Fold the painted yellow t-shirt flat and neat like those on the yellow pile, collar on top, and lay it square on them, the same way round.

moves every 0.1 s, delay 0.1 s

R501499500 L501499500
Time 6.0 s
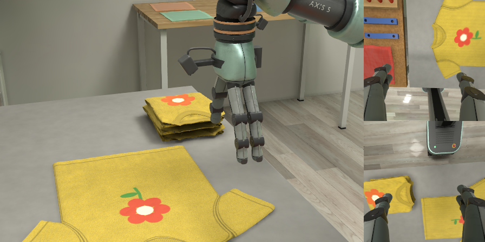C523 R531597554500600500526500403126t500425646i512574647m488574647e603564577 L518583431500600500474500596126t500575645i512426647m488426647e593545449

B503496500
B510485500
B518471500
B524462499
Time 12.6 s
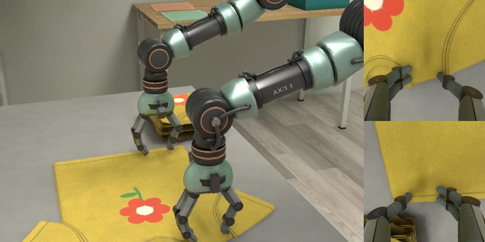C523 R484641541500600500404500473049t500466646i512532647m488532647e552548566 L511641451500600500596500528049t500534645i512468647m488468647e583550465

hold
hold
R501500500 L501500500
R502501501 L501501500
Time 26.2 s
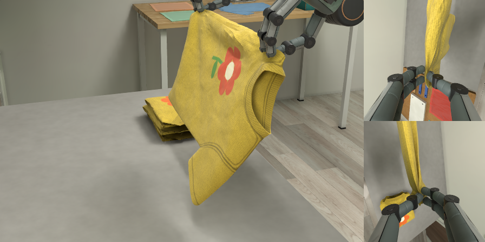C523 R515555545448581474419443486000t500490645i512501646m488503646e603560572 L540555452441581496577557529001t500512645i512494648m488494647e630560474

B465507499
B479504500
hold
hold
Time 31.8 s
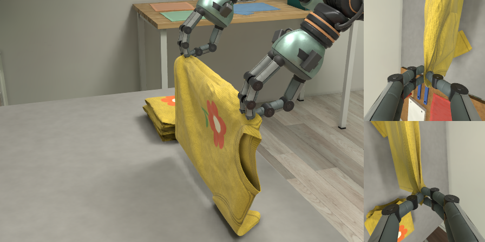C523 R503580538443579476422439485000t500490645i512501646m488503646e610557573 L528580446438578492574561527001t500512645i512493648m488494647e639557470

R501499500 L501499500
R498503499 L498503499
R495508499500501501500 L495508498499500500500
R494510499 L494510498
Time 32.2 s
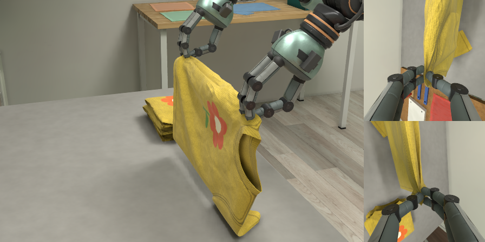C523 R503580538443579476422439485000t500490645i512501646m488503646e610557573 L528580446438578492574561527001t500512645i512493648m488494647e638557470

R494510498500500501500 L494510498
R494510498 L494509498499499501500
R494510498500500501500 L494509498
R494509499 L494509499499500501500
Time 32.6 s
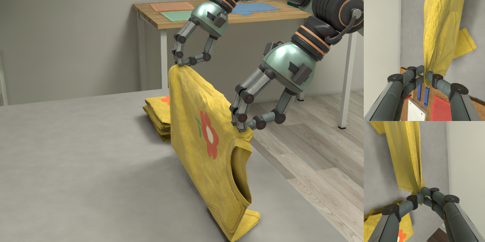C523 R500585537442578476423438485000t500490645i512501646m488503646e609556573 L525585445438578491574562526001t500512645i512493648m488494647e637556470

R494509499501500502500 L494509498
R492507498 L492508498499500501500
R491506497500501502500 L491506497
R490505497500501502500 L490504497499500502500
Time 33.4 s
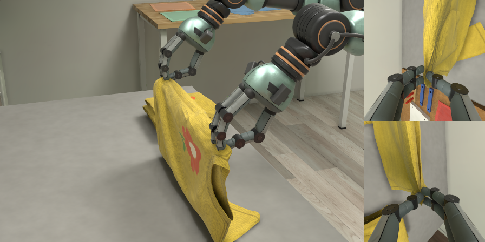C523 R491592535438576477426435485000t500490645i512501646m488503646e604553571 L516592443436576488572565525001t500512645i512493648m488494647e631553468

R490504498500500502500 L490504497
R492506498500500502500 L492506498499499501500
R494508498 L494507498499499501500
R495509498499500501500 L495509498500500502500
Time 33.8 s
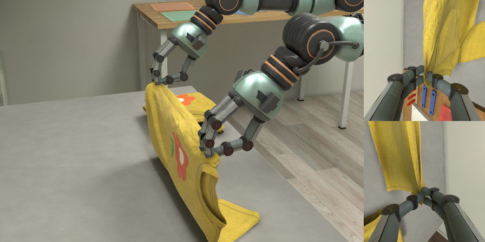C523 R486595534436574477427433485000t500490645i512501646m488503646e600551571 L511595441434574487571567524001t500512645i512493648m488494647e628551467

R494508499 L494509498
R494508499500500502500 L494508498
R494509498 L494508498499500501500
R494509498 L494509498499500502500
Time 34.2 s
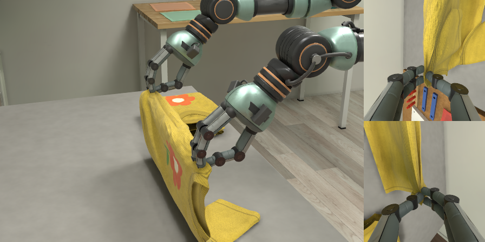C523 R483599533435573477428432486000t500490645i512501646m488503646e597548570 L508599441433573487570568524001t500512645i512493648m488494647e625548466

R494508498499501501500 L494508499
L498504499
R501500500500500501500
hold
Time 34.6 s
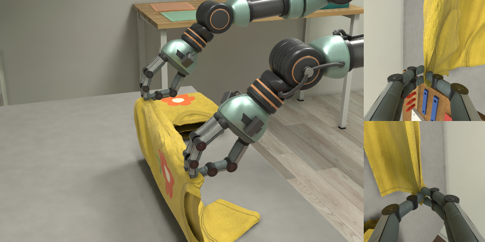C523 R480603532434572477429431487000t500490645i512501646m488503646e594546570 L505603440432572486568569524001t500512645i512493648m488494647e622546465

hold
hold
hold
hold
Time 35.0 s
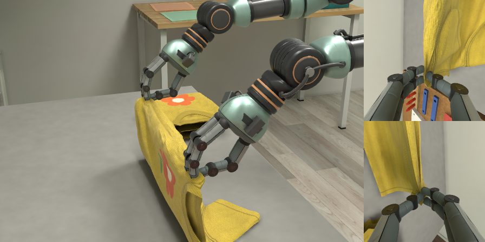C523 R480603532434571477430430486000t500490645i512501646m488503646e594546570 L505603440432572486568569524001t500512645i512493648m488494647e622546465

hold
hold
hold
hold
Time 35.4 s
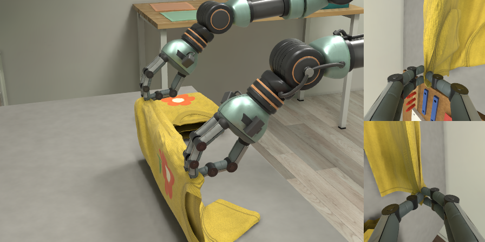C523 R480603532434571477430430486000t500490645i512501646m488503646e594546570 L505603440432572486568569524001t500512645i512493648m488494647e622546465

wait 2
R505503501500500499500 L504503502
R508506502 L508507503500500499500
R509508503501500499500 L510508503
R508507503501500498500 L509507503500500499500
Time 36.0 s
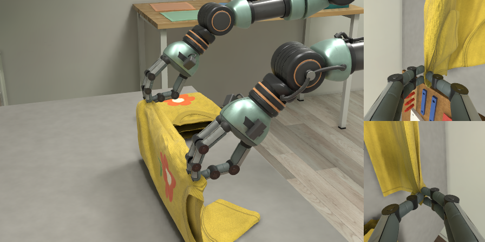C523 R482605532435572477429431486000t500490645i512501646m488503646e595547570 L507605440433573487569568524001t500512645i512493648m488494647e623547465

R508508503 L509508503501500499500
R508508503500499498500 L509508502501500499500
R508508503501499498500 L510508502500500499500
R509508503 L511508503500500498500
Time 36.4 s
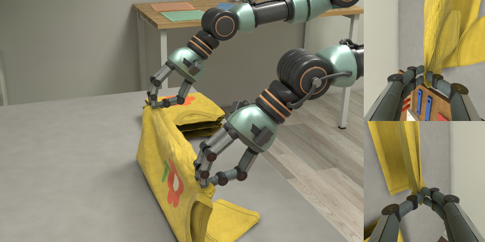C523 R485609533437574477427433485000t500490645i512501646m488503646e596548570 L510609441434574487570567524001t500512645i512493648m488494647e625549466

R510508502501500499500 L511508504500500498500
R510507502501500498500 L511508503500501498500
R510508503501500498500 L511508503
R510509503501500498500 L510508503500500498500
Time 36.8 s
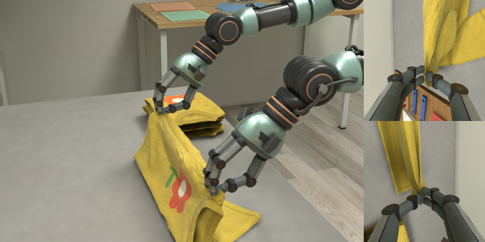C523 R488613534439576478425435484000t500490645i512501646m488503646e598550571 L515613443436576488572565524001t500512645i512493648m488494647e628551467

R509508503 L510508503
R509507503501500499500 L511508503500500498500
R510508503501500498500 L511508503500500498500
R510508503 L511508503500500498500
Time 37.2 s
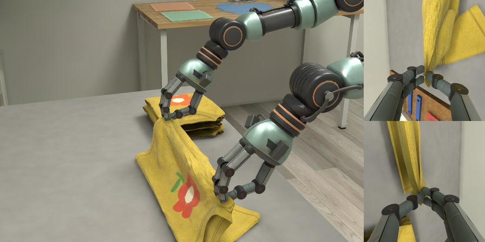C523 R492617535441578479424438483000t500490645i512501646m488503646e601551571 L519618444438578488574563524001t500512645i512493648m488494647e631553468

R509508503501500499500 L511509503500500498500
R509508503501500498500 L510508503500500498500
R509508502501500498500 L510508503500500498500
R509508503501500498500 L511508503500500498500
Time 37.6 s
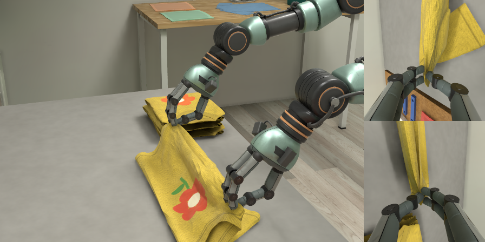C523 R496622536443580480422440482000t500490645i512501646m488503646e602552572 L523622445441580488576560524001t500512645i512493648m488494647e633554469

R509508503501500497500 L511507503501500498500
R510508503501500497500 L511507503501500497500
R510507503501500498500 L511507502500500497500
R509507503502500498500 L511508503500501497500
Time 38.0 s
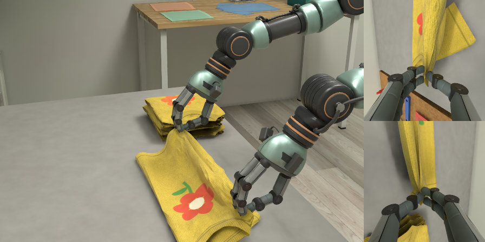C523 R500626537446582481420443481000t500490645i512501646m488503646e604553572 L527626446444582489578557525001t500512645i512493648m488494647e635556469

R509508503502500497500 L511508503500501497500
R509508502501499497500 L511508503500500497500
R509508503501499498500 L511508503500500497500
R509507503501500498500 L510507503
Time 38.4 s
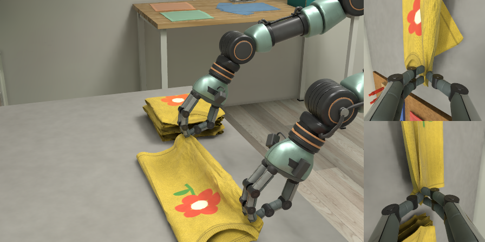C523 R503630538450585483418447480000t500490645i512501646m488503646e605554572 L532630447447584489581554524001t500512645i512494648m488494647e637556470

R506503502 L507504502500500499500
hold
hold
hold
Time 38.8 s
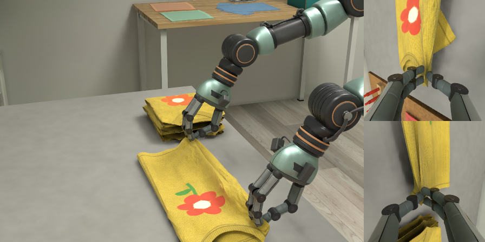C523 R506632539451586483417449479000t500490645i512501646m488503646e606554572 L534632448449585489582552524001t500512645i512494648m488494647e639557470

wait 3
R504499501501500500500 L505499501500500499500
R507500502501500499500 L508499502500500498500
R509500502501500499500 L510499503500500498500
R509500503501500499500 L510499503
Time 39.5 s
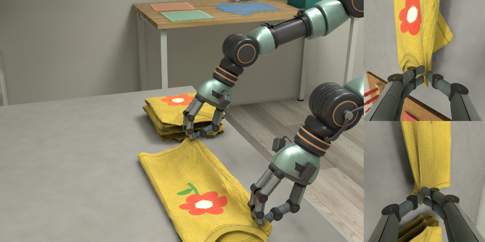C523 R507632539452586484416449479000t500490645i512501646m488503646e607555572 L536632448451586489583551524001t500512645i512494648m488494647e640558471

R508500502501500499500 L510500503500500498500
R508500502502500499500 L509500502
R508501502502500498500 L508501502500500498500
R508503502502500498500 L509503503500500497500
